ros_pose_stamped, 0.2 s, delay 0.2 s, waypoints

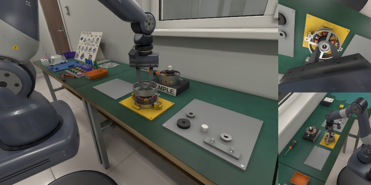R 472 5 107, 0 0 -100, -75 66 0, 37. Base. Camera 174 -464 343, 44 78 -45, 85 -52 -6
pose: {position: {x: 0.4722, y: 0.0049, z: 0.1067}, orientation: {x: 0.414, y: -0.910, z: -0.002, w: 0.001}}
gripper: {position: 0.0367}
base: {forward: 0.0000, left: 0.0000, turn_left: 0.000}

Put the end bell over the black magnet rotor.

pose: {position: {x: 0.4730, y: 0.0048, z: 0.0883}, orientation: {x: 0.414, y: -0.910, z: -0.001, w: 0.001}}
gripper: {position: 0.0002}
base: {forward: 0.0003, left: -0.0006, turn_left: 0.000}
